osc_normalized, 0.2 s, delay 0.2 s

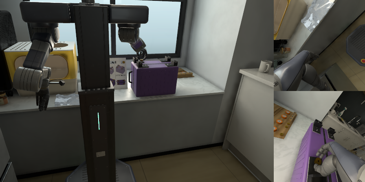R 602 -458 968, 2 -2 -100, -40 -92 1, 26, tips 14 26 124, 24 67 125, 5 67 125, -11 43 56, -22 42 51. L 129 305 812, -44 26 -86, -90 -4 44, 96, tips 15 12 123, 21 -106 124, 4 -106 125, -13 -107 122, -28 -104 102. Base. Camera -968 48 1392, 87 -26 -41, -27 -96 3

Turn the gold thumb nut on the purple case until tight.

[-0.005, 0.001, -0.002, 0.016, 0.007, 0.547, 0.42, 0.000, 0.000, 0.000, 0.000, 0.008, 0.001, 0.000, 0.000, 0.000, 0.000, 0.006, 0.000, 0.000, -0.006, 0.006, -0.003, 0.000, 0.001, 0.000, 0.000, 0.000, -1.00, 0.000, 0.000, 0.000, 0.000, 0.000, 0.000, 0.000, 0.000, 0.000, 0.000, 0.000, 0.000, 0.000, 0.000, 0.000, 0.000, 0.000, 0.000]
